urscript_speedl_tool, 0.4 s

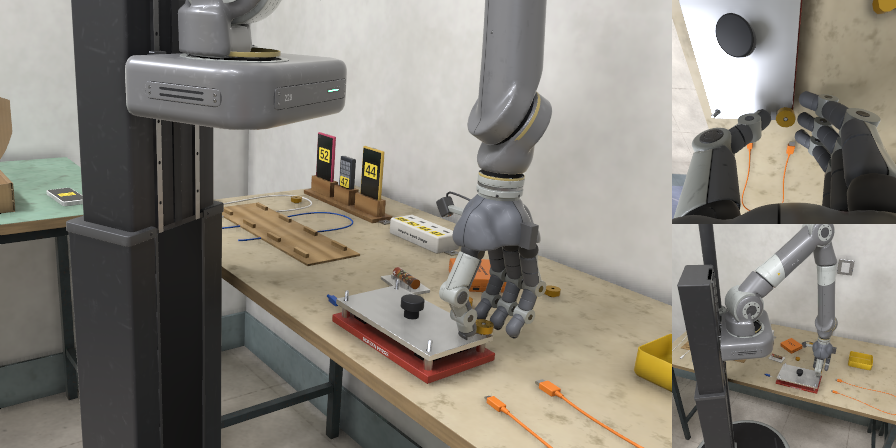R 224 393 868, 0 100 0, 82 0 57, 36, tips 0 -30 175, 30 28 178, 0 29 178, -30 28 178. Base. Camera 458, 2 30 96, 100 -5 0

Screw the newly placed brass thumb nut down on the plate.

speedl(in_tool([-0.005, 0.001, 0.001, -0.01, 0.01, -1.97]), a=5)
rq_move(194)
set_thumb([0.000, 0.000, 0.000])
set_index([0.000, 0.000, 0.000])
set_middle([0.000, 0.000, 0.000])
set_ring([0.000, 0.000, 0.000])
set_base([0.000, 0.000, 0.000])
